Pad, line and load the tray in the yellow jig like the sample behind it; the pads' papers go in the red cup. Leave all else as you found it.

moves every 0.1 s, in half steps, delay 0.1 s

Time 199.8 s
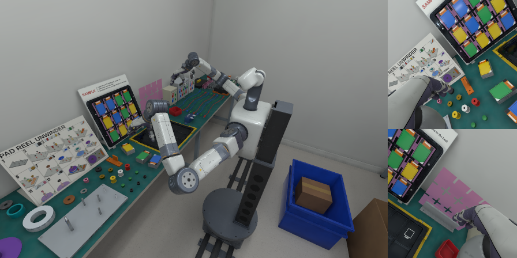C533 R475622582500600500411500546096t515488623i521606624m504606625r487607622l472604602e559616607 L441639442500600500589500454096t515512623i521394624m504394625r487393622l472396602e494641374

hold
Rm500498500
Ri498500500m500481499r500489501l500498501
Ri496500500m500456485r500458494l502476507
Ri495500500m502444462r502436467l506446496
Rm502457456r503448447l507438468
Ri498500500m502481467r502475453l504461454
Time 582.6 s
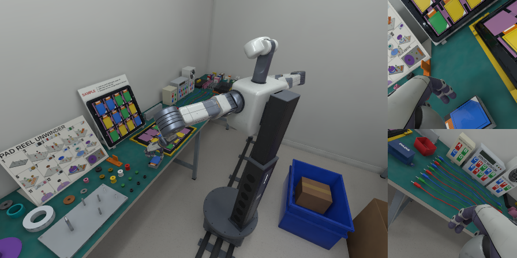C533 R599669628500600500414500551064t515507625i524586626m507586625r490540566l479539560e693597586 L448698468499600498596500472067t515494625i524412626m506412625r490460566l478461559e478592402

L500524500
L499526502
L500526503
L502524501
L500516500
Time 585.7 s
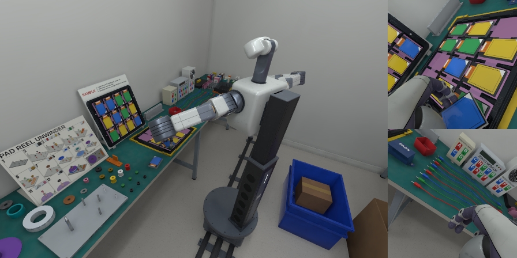C533 R599669628500600500414500551064t515507625i524586626m507586625r490540566l479539560e693598586 L467699511498600499547500412054t515491624i524421625m507422625r490459559l478459554e467611417

L554498628502568501500
L554498628500568500500
L555500626500568500500
L554500625500568500500
L552500621500566500500
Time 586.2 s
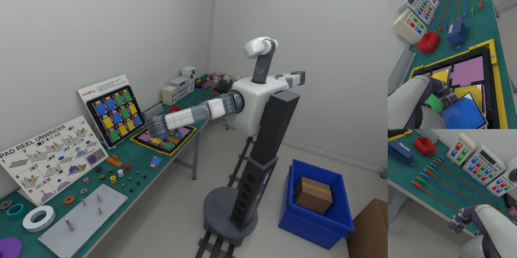C533 R599669628500600500414500551064t515507625i524586626m507586625r490540566l479539560e693598586 L478699538498600500499500400054t515491624i524421625m507422625r490459559l478459554e460619437

L547500610500560500500
L540504590500548500500
L531514566500536500500
L521524546503526500500
L512524527503516500500e506510539
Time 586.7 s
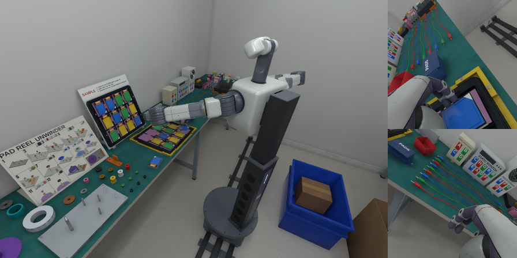C533 R599669628500600500414500551064t515507625i524586626m507586625r490540566l479539560e693598586 L488700561498600501459500409054t515491624i524421625m507422625r490459559l478459554e458622464

L504514511t501493500m499503500r500499499
L502502504500502500500
hold
hold
L500508497500502500500
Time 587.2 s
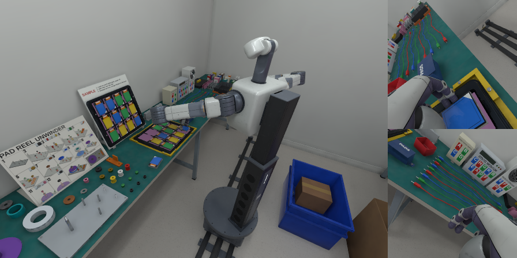C533 R599669628500600500414500551064t515507625i524586626m507586625r490540566l479539560e693598586 L489703563499600501454501411054t516491624i524421625m506421625r490458559l478459554e458623469

L500516497
L500522497500502500500
L500518500
L500512500
hold
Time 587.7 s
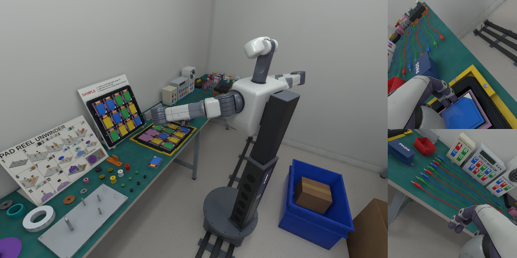C533 R599669628500600500414500551064t515507625i524586626m507586625r490540566l479539560e693597586 L489706563499600502453501412054t516491624i524421625m506422625r490458559l478459554e459625469

hold
L498502496t500497500i500501500m500501500
L496500495t499500500i500501500m501500500
L498496496t500502500i500498500m500498500
L498488499t500504500i500496500m500496500
L500480500t500505500i500495500m499495500
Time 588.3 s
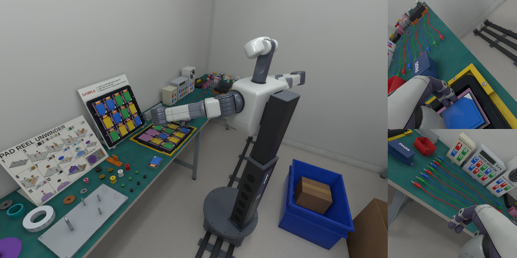C533 R599669628500600500414500551064t515507625i524586626m507586625r490540566l479539560e693598586 L489707562499600502453501412056t515492624i524421625m506421625r490458559l478459554e459625469

L500474500t500502500i500494500m500494500r500500502l500500501
L500470500t500499500r500500503l501501503
L496468495500498500500r500500504l500501504
L485478466500482500500l501501504
L472490434500464500500r500500502
